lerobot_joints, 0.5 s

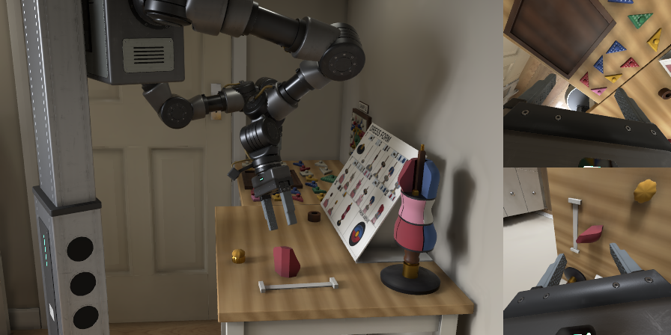R joints 76 22 -144 126 -77 -36 28, 273 -371 115, -1 -46 -89, 7 88 -46, 81. L joints 28 -7 -12 78 -1 -107 15, 571 135 142, 0 0 -100, 0 -100 0, 110. Torso joints 881. Base. Camera -397 -1294 556, 52 81 -26, 85 -53 1
{"right_j1.pos": 76.0, "right_j2.pos": 21.8, "right_j3.pos": -144.0, "right_j4.pos": 125.6, "right_j5.pos": -77.0, "right_j6.pos": -35.5, "right_j7.pos": 27.5, "right_grip.pos": 74, "left_j1.pos": 28.2, "left_j2.pos": -7.0, "left_j3.pos": -11.8, "left_j4.pos": 77.8, "left_j5.pos": -1.3, "left_j6.pos": -106.8, "left_j7.pos": 14.9, "left_grip.pos": 100, "t1.pos": 880.8, "forward.pos": 0.0, "left.pos": 0.0, "turn_left.pos": 0.0}

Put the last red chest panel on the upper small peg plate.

{"right_j1.pos": 74.7, "right_j2.pos": 20.7, "right_j3.pos": -143.6, "right_j4.pos": 124.6, "right_j5.pos": -76.8, "right_j6.pos": -34.7, "right_j7.pos": 26.7, "right_grip.pos": 74, "left_j1.pos": 28.2, "left_j2.pos": -7.0, "left_j3.pos": -11.7, "left_j4.pos": 77.8, "left_j5.pos": -1.4, "left_j6.pos": -106.7, "left_j7.pos": 14.8, "left_grip.pos": 100, "t1.pos": 880.8, "forward.pos": 0.0, "left.pos": -0.1, "turn_left.pos": 0.0}
